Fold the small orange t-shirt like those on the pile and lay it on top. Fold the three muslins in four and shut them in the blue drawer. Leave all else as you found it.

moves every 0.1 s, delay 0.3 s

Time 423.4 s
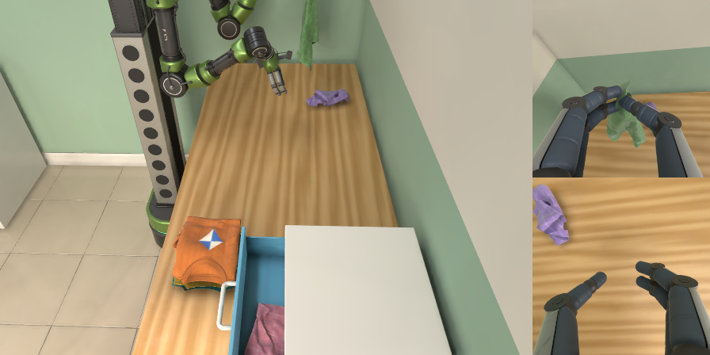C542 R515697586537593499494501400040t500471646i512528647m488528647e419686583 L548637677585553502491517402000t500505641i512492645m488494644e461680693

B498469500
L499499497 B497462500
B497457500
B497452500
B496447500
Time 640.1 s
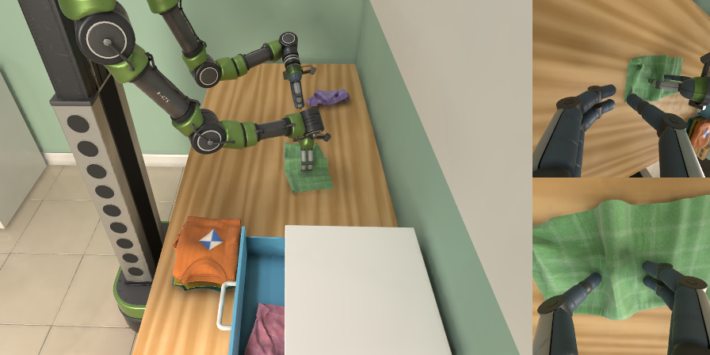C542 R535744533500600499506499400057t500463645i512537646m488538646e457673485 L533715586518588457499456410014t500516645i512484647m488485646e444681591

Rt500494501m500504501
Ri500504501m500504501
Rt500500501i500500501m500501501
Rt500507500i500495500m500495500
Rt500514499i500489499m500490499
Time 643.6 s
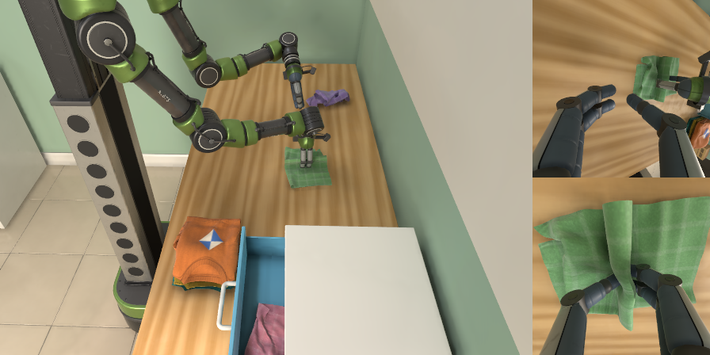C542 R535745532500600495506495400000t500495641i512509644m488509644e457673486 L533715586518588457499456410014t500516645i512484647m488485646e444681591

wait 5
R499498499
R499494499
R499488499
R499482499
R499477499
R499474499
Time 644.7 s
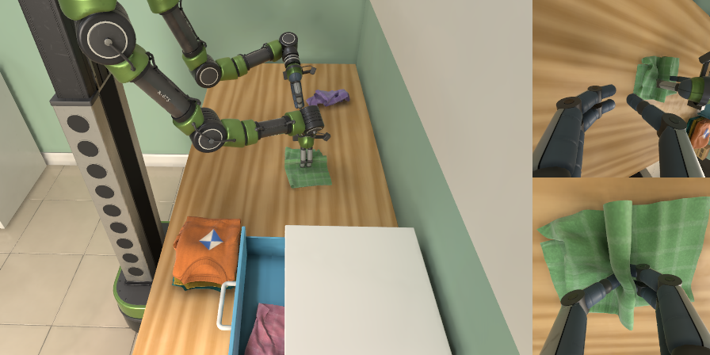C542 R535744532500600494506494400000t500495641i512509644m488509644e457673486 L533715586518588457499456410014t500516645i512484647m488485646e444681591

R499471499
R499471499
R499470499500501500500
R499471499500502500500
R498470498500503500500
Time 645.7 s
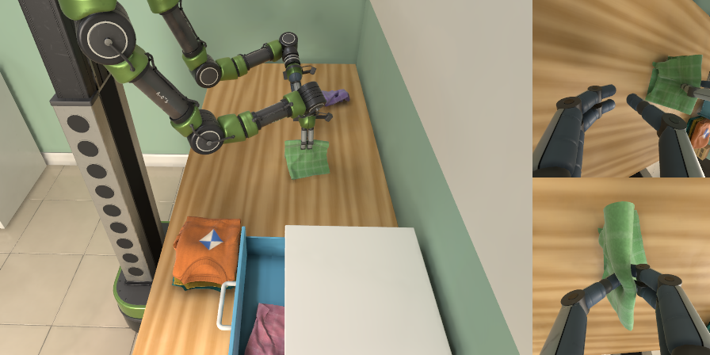C542 R535722532500600494503494400000t500495641i512508644m488509644e455674485 L533715586518588457499456410014t500516645i512484647m488485646e444681591

R497482496
R497488497
R498493498i500488495
hold
hold
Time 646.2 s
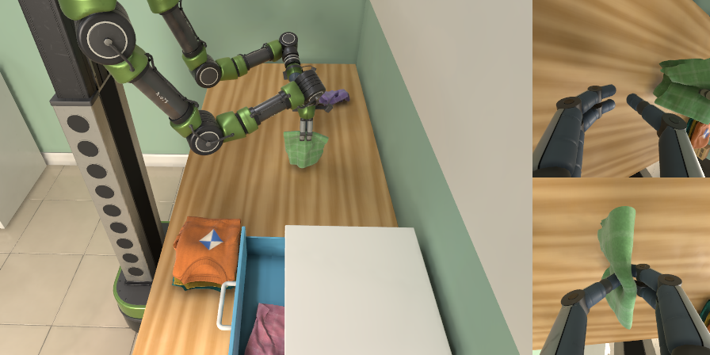C542 R534713531500600495499495400000t500495641i512508644m488509644e455674485 L533715586518588457499456410014t500516645i512484647m488485646e444681591

hold
hold
hold
hold
hold
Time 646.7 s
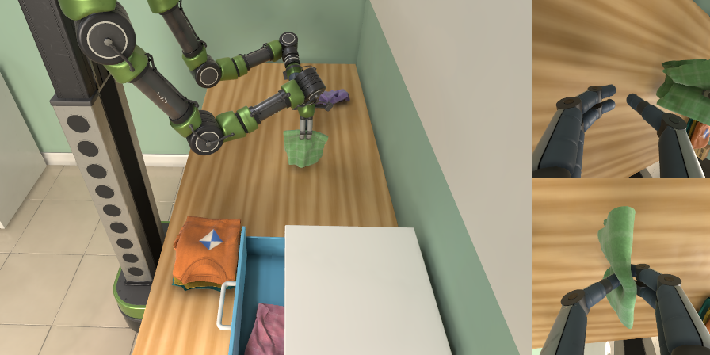C542 R534712530500600494499494400000t500495641i512508644m488509644e455674485 L533715586518588457499456410014t500516645i512484647m488485646e444681591

hold
hold
hold
hold
hold
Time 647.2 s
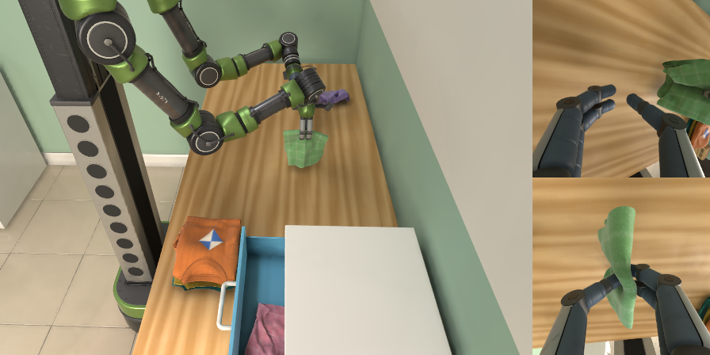C542 R534712530500600494499494400000t500495641i512508644m488509644e455674485 L533715586518588457499456410014t500516645i512484647m488485646e444681591

hold
R499498499
R499495499e501495500 L499495499e502495501
R499488499e501488500 L499488499e502488501
R499480499e501480500 L499479499e502480501
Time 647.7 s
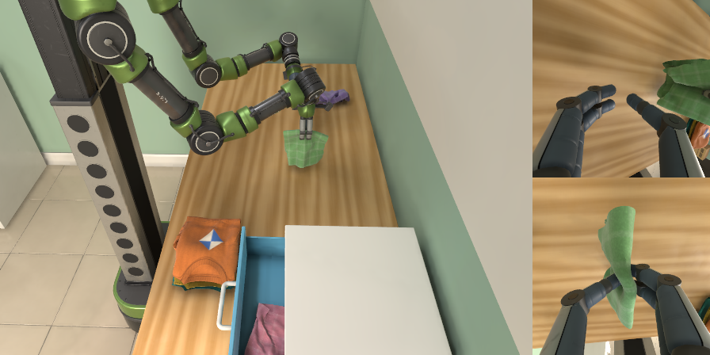C542 R534712530500600494499494400000t500495641i512508644m488509644e455674485 L533715586518588457499456410014t500516645i512484647m488485646e444681591

R499472499e502474501 L499472499e502475501
R499467499e503472501 L499467499e502473501
R499468499e502472501 L499468499e502473501
R499471499e502472501 L499471499e502473501
R499471499e502472501 L499471499e502473501
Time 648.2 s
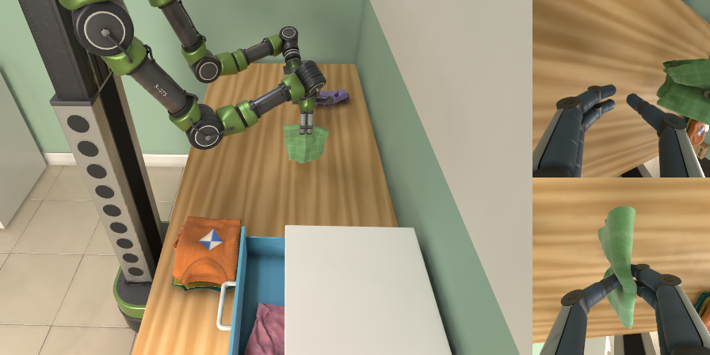C542 R534705530500600494499494400000t500495641i512508644m488509644e455669485 L533709586518588457499456410014t500516645i512484647m488485646e444676591

R499473499e501472500 L499473499e501473501
R499472499e501472500 L499472499e502472501
R499473499e501472500 L498473499e501472501
R499473499e501472500 L498472499e501472501
R499472499e501472500 L499472499e502472501
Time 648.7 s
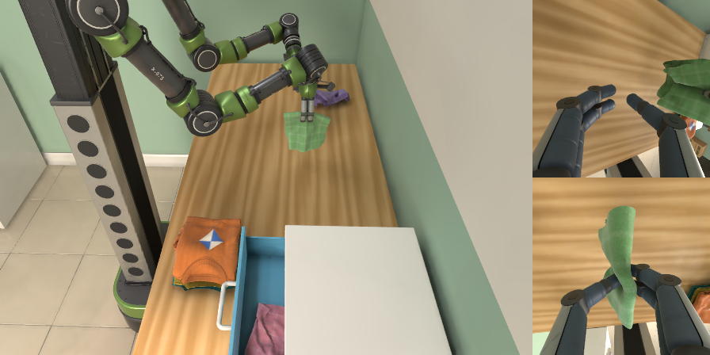C542 R534692530500600494499494400000t500495641i512508644m488509644e455658485 L533696586518588457499456410014t500516645i512484647m488485646e444665591

R499472499e501472500 L499472499e502472501
R499473499e501472500 L499474499e502472501
R499478499e500473500 L499478499e501472500
R498485499e500480500 L499485499e501479500
R498493499
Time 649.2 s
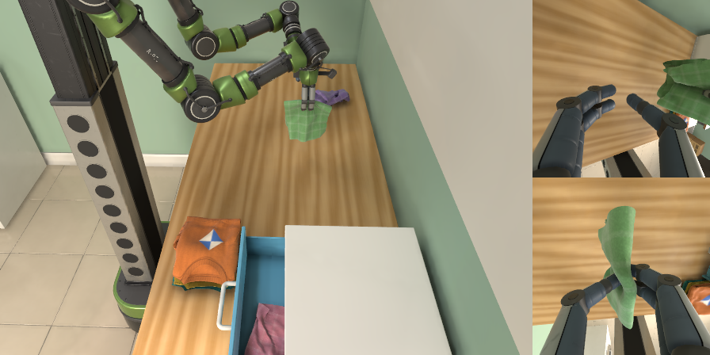C542 R534681530500600494499494400000t500495641i512508644m488509644e455646485 L533685586518588457499456410014t500516645i512484647m488485646e444653591

hold
hold
hold
B500499500
R499498499 B499492500
B497479500
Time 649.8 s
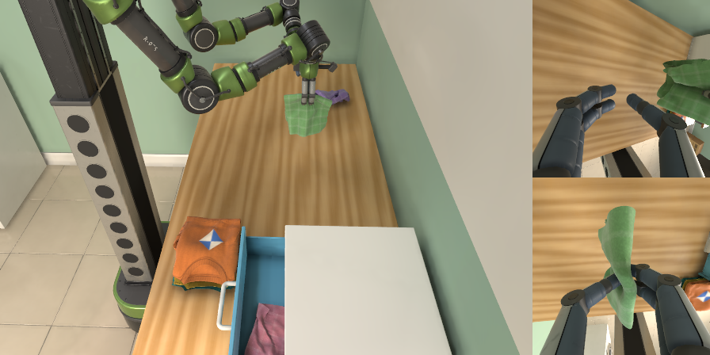C542 R534677530500600494499494400000t500495641i512508644m488509644e455639485 L533681586518588457499456410014t500516645i512484647m488485646e444646590

B495466500
B494455500
B493446500
B492440500
B491439500
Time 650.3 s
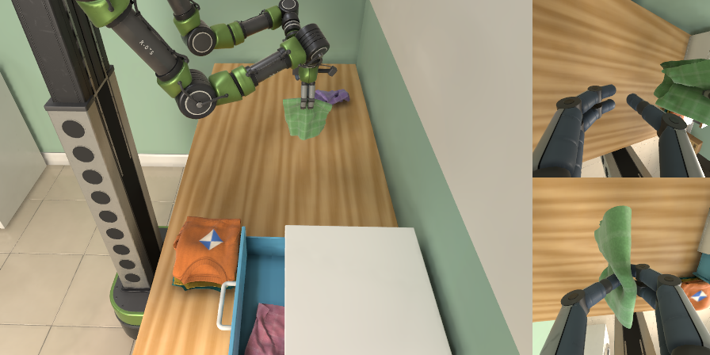C542 R533677524500600494499494400000t500495641i512508644m488509644e453639476 L532681579518588456499455410014t500516645i512484647m488485646e443646582

B491441500
B492447499
B494455499
B496466500
B497479500
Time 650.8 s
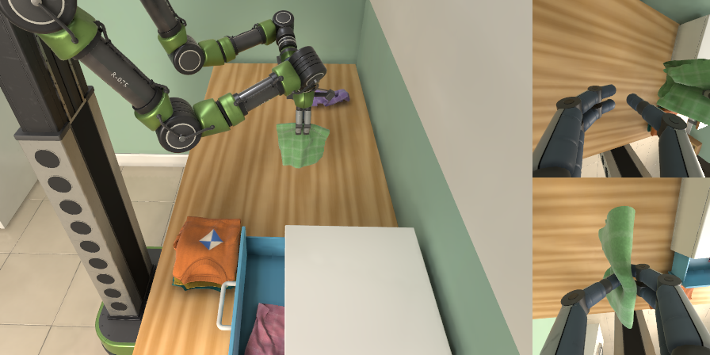C542 R526677487500600495499495400000t500495641i512508644m488509644e448639445 L526680543518588457499456410014t500516645i512484647m488485646e437646551

B499492500
hold
hold
hold
hold
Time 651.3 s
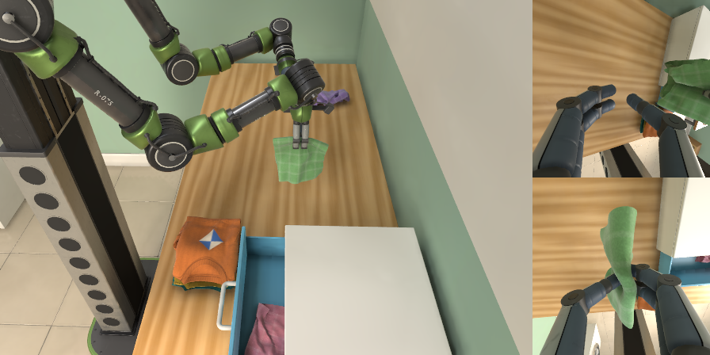C542 R524676474500600495499495400000t500495641i512508644m488509644e445639430 L524680529518589457499457410014t500516645i512484647m488485646e435646535

hold
hold
hold
hold
hold
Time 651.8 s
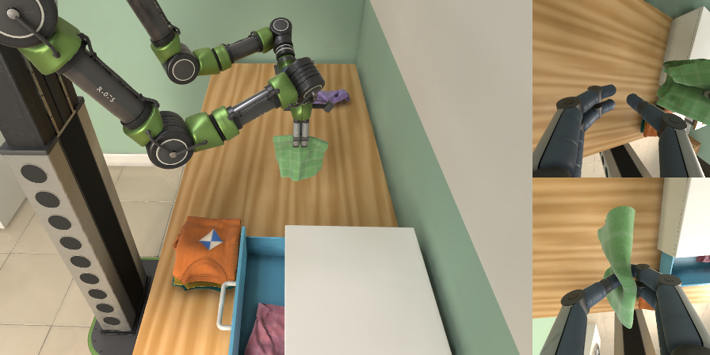C542 R524677475500600494499494400000t500495641i512508644m488509644e445639430 L524680531518588457499456410014t500516645i512484647m488485646e435646536

hold
R497499496500502500500 L497499497
R496499491500504500500 L495500494
R493500484501507499500 L491501489499500499500
R490500478501511499500 L488501485498500499500
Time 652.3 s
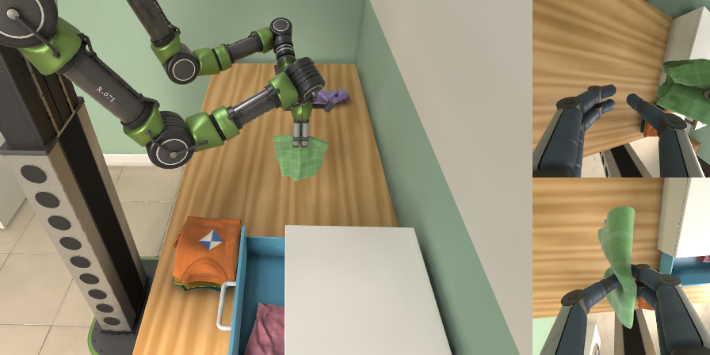C542 R524677476500600494499494400000t500495641i512508644m488509644e445639430 L524681531518588457499456410014t500516645i512484647m488485646e435646536

R487501472501514499500 L485502482497500498500
R485501467501517499500 L483503479497500498500
R485501465501518499500t500513494 L481504477497501498500
R484501464501519499500 L481504476497501498500
R485501464501519499500m500488495 L481503477496501498500
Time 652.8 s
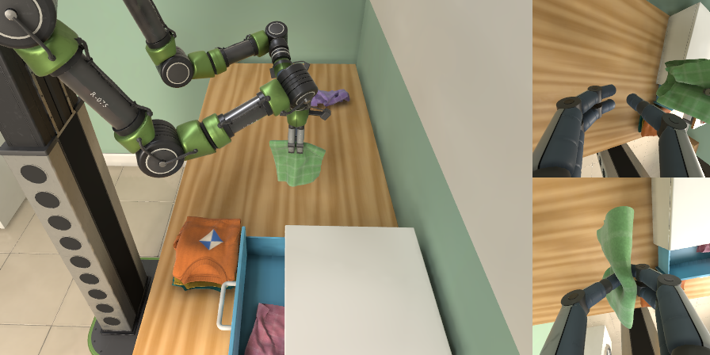C542 R521677468500600495485495401000t500495641i512508644m488508644e440642426 L520681526519587455499454411014t500516645i512484647m488485646e431647533

R484502464501519499500 L481503477496500498500
R484502464500519499500t500513493 L481504477496500498500
R484501464500519499500i500487494 L481504477497500498500
R484501464500519499500 L481504477497500498500
R485501464501519499500 L481504477497501498500
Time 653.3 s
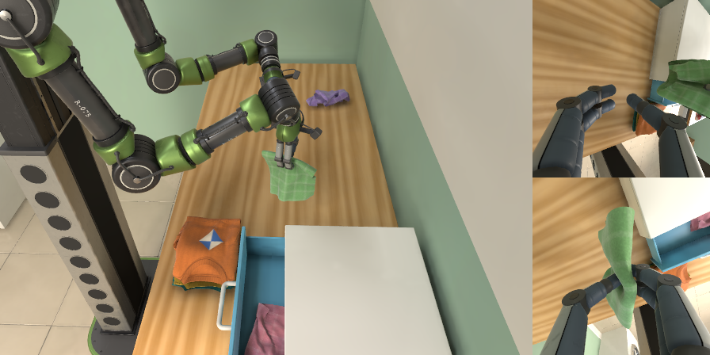C542 R515678453500600497459498409000t500496641i512508644m488509644e429647420 L512683517521584450497450414014t500516645i512484647m488485646e421650529

R484502465501519499500m500487494 L481504477496501498500
R484501465501519499500 L481504477496501498500
R484501465500519499500 L481504478496500498500
R484501464500519499500 L481504477496500498500
R484501465501519499500 L481504478
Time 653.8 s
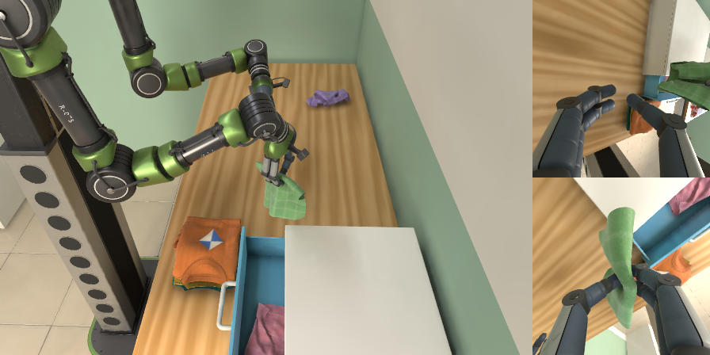C542 R509678438501600498435499424000t500496641i512508644m488508644e417650415 L505685507523581446495446416014t500516645i512484647m488485646e412651525

R484502464501519499500 L481504478497500498500
R485502465501519499500 L481504477497501498500
R484502465500518500500 L481504477496501498500
R485501465500518499500 L481504477496501498500
R484501465500518499500 L481504478496500498500
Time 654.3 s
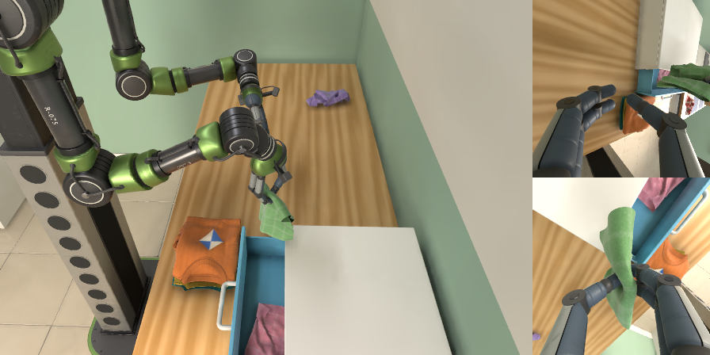C542 R502679424502600500417501444000t500496641i512508644m488508644e406651413 L497687498525578443493442418014t500516645i512484647m488485646e402651522

R485501468500518499500 L482503480497500498500
R487501472500516499500 L484503482497500498500
R490501478500512500500 L488502486
R493500485500508500500 L492502491498500499500
R496500492 L495501495
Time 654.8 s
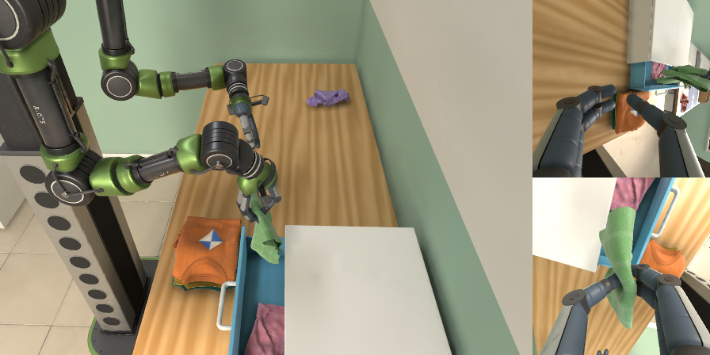C542 R496680410503600500405503468000t500496641i512508644m488508644e397651413 L490689488527574439491439421014t500516645i512484647m488485646e393650520

hold
hold
hold
hold
hold
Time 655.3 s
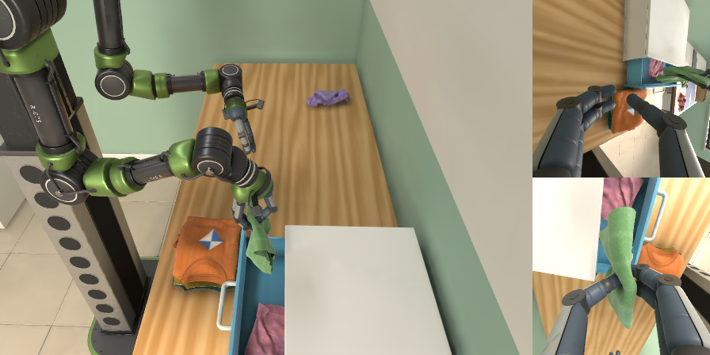C542 R494680404503600500403503477000t500496641i512508644m488508644e394651414 L488689485528573437490437423014t500516645i512484647m488485646e389649520

hold
R499502500
R499506500
R499514500
R498520501500500501500
R498527501500500502500
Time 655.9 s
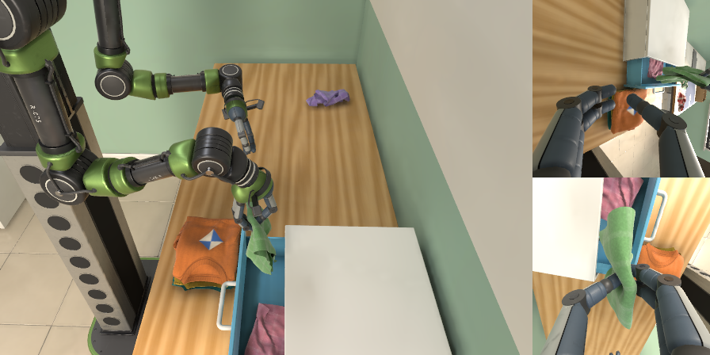C542 R494681404503600500403503476000t500496641i512508644m488508644e394651414 L488689485528573437490437423014t500516645i512484647m488485646e389649520

R498531502
R499530503500495501500
R499527504500489501500
R500521505500484500500
R501518506500481500500
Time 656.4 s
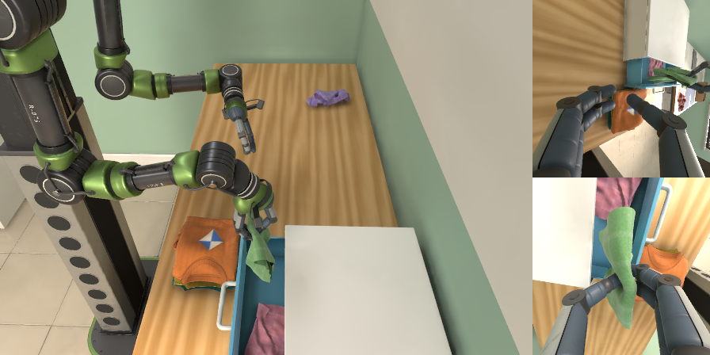C542 R494691405501600500403501476000t500496641i512508644m488508644e393651414 L488689485528573437490437423014t500516645i512484647m488485646e389649520

R501515507500480500500
R501513508500480500500
R501512508500480500500
R501511507500481499500
R502510507501481499500
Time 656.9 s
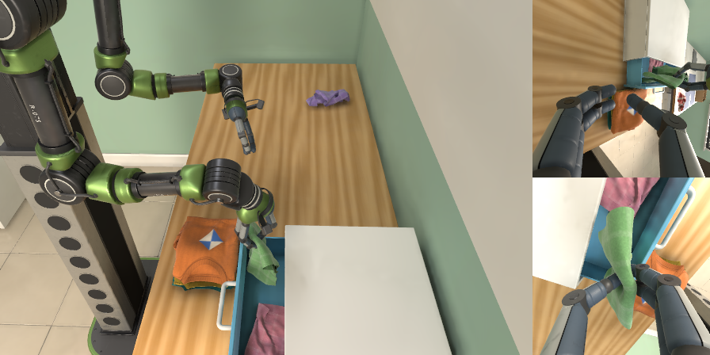C542 R495700407500600500411500454000t500496641i512508644m488508644e394651414 L488689485528573437490437423014t500516645i512484647m488485646e389649520

R503509506501481500500
R503508506500480500500
R503508506500480500500
R503507506500480500500
R504507506501480500500
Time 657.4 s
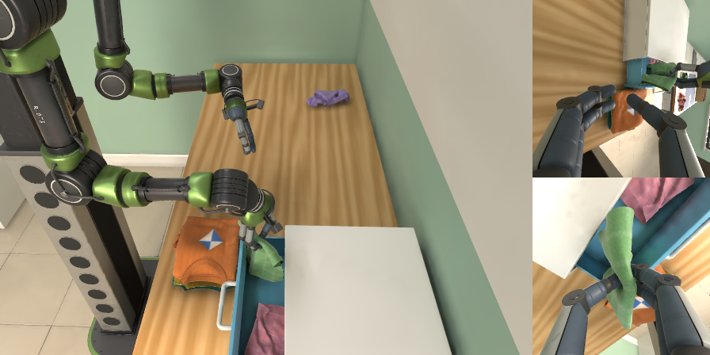C542 R496704410500600500428500431000t500496641i512508644m488508644e397651414 L488689485528573437490437423014t500516645i512484647m488485646e389649520

R504506506502481500500
R504505505503481499500
R504505504506482498500
R505504504508483498500
R506504504509483498500
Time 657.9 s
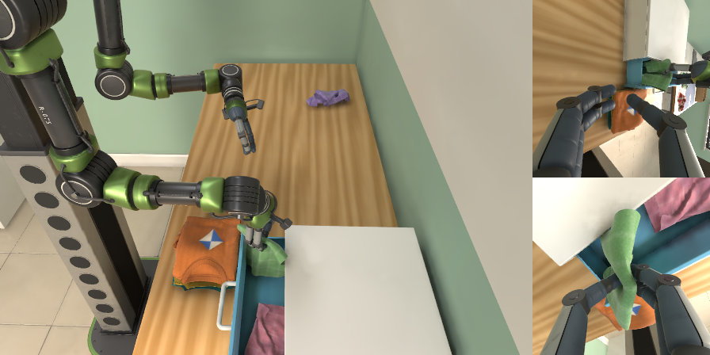C542 R498707413500600501450501413000t500496641i512508644m488508644e403651413 L488689485528573437490437423014t500516645i512484647m488485646e389649520

R506504504509483498500
R506504503509483497500
R506503503509483497500
R506502503509484498500
R505502503508486498500
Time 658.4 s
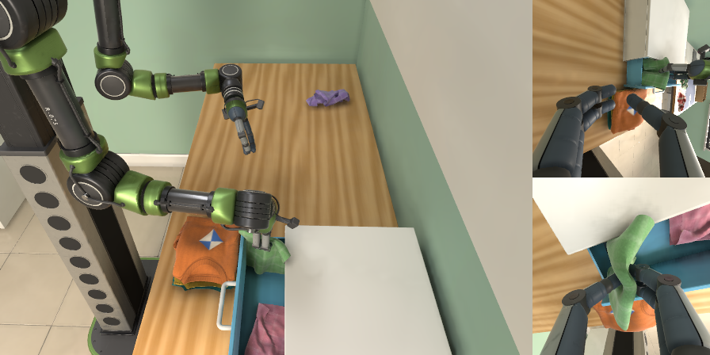C542 R500710415502599512474512404000t500496641i512508644m488508644e410651411 L488689485528573437490437423014t500516645i512484647m488485646e389649520

R504501502506489499500
R502500501504493499500
R501500501
hold
R499499501500499500500
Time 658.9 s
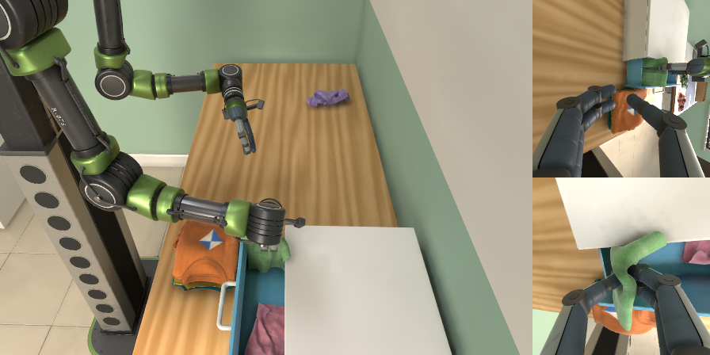C542 R503711416501597524494524403000t500496641i512508644m488508644e418650409 L488689485528573437490437423014t500516645i512484647m488485646e389649520

hold
R499499500
hold
hold
R499501499501500499500
R499502498503500499500
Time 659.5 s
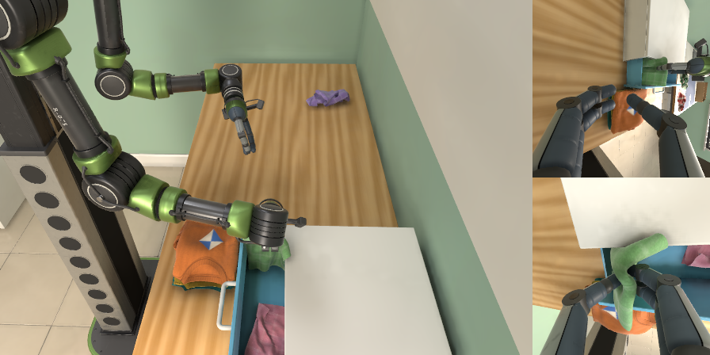C542 R503711416501597525496525403000t500496641i512508644m488508644e419649408 L487689485528573437490437423014t500516645i512484647m488485646e389649520

R499505494506500500500
R499507491510500500500
R499511486513500500500
R499514483517500499500
R499514481515501498500
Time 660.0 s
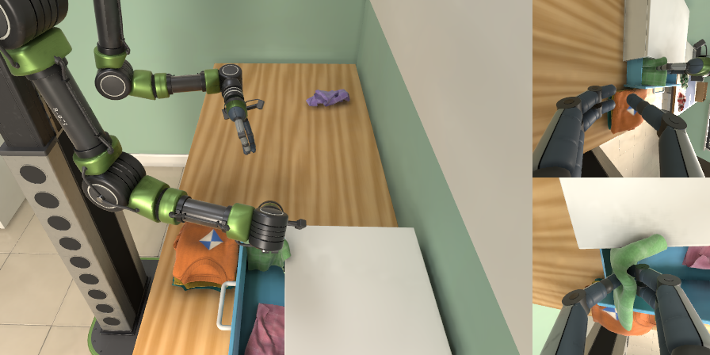C542 R503711416501596527497527404000t500496641i512508644m488508644e420649408 L488689485528573437490437423014t500516645i512484647m488485646e389649520

R500514481512501497500
R499514482507502496500
R500514482505502496500
R499514482504503495500
R500513481503503494500
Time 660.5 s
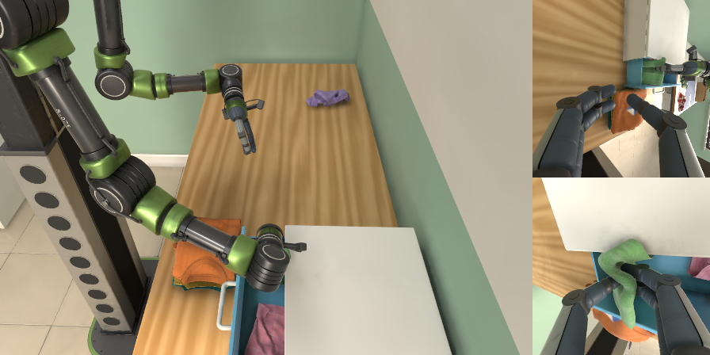C542 R503717409503589546497546412000t500496641i512508644m488508644e427647402 L488689485528573437490437423014t500516645i512484647m488485646e389649520

R500513482501504493500
R501512484500504493500
R500510487499504494500
R499507491499503496500
R499503495499502497500
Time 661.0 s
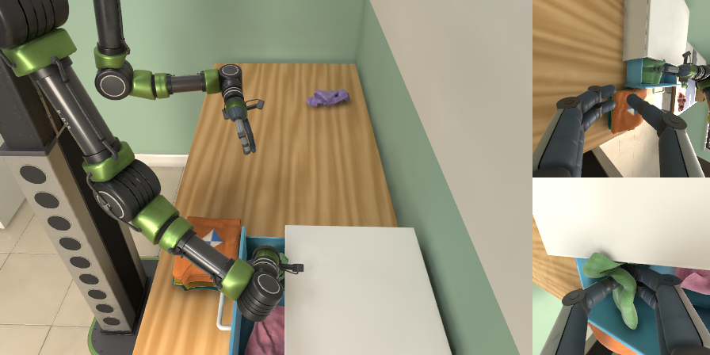C542 R503723401511585552497552415000t500496641i512508644m488508644e430646397 L488689485528573437490437423014t500516645i512484647m488485646e389649520

hold
hold
hold
hold
R499501499500500499500
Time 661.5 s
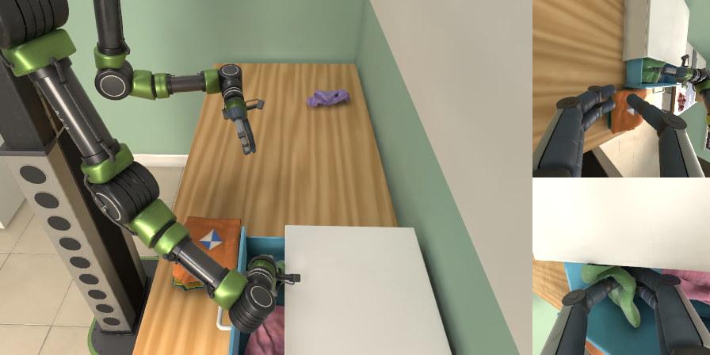C542 R504726398519584550497552414000t500496641i512508644m488508644e430646395 L488689485528573437490437423014t500516645i512484647m488485646e389649520

R498503496500501498500
R498506492499502496500
R498509489498503494500
R499510487497504494500
R499511487496504493500
R501511487495504493500
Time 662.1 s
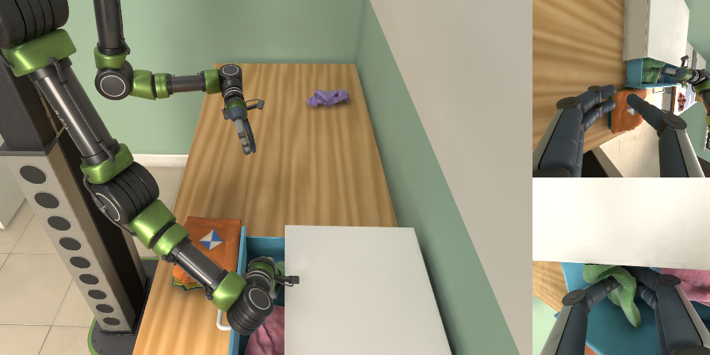C542 R504727396521584550497551414000t500496641i512508644m488508644e429645395 L488689485528573437490437423014t500516645i512484647m488485646e389649520

R502511487495504494500
R502508489495503495500
R502506492
R500503495498501498500
R500501498
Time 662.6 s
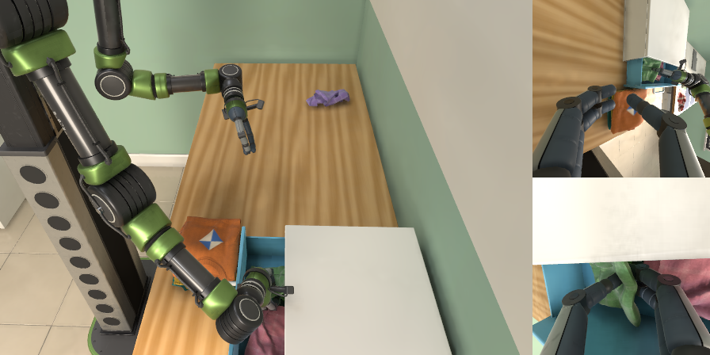C542 R504732391532584544497547412000t500496641i512508644m488508644e428646394 L488689485528573437490437423014t500516645i512484647m488485646e389649520

hold
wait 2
Rt500512494i500488495m500488495
R499498500t500502498i500497498m500497498
R499496499499500499500t500485503i500512501m500512501
R500494499t500474504i500522502m500521502
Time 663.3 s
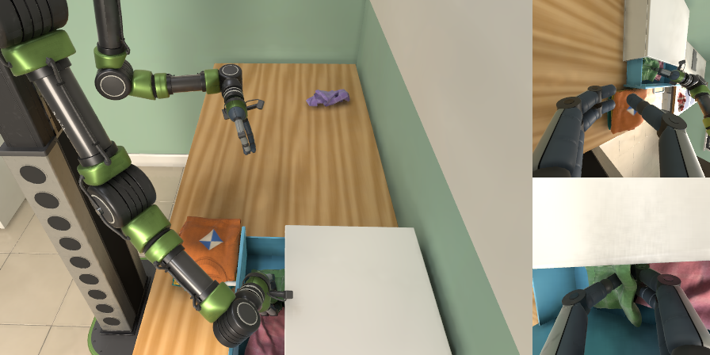C542 R505733388535584541497545411000t500496641i512508644m488508644e428645393 L488689485528573437490437423014t500516645i512484647m488485646e389649520

R500493498t500473504i500523502m500523502
R501493497499500500500t500484502i500514501m500514501
R501493496498500500500
R501494495
R501495494498500499500
